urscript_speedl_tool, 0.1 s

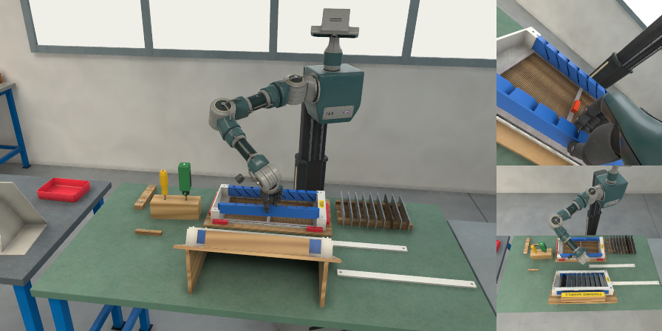R 76 839 1385, 3 100 5, 14 -5 99, 14, tips 14 33 126, 20 62 127, 3 62 128, -12 73 122, -28 75 109. Base. Camera 926, 0 43 90, 100 0 0

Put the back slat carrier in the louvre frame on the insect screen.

speedl(in_tool([0.008, 0.007, 0.015, 0.00, 0.00, 0.00]), a=5)
rq_move(254)
set_thumb([0.000, 0.000, 0.000])
set_index([0.000, 0.000, 0.000])
set_middle([0.000, 0.000, 0.000])
set_ring([0.000, 0.000, 0.000])
set_little([0.000, 0.000, 0.000])
set_base([0.000, 0.000, 0.00])
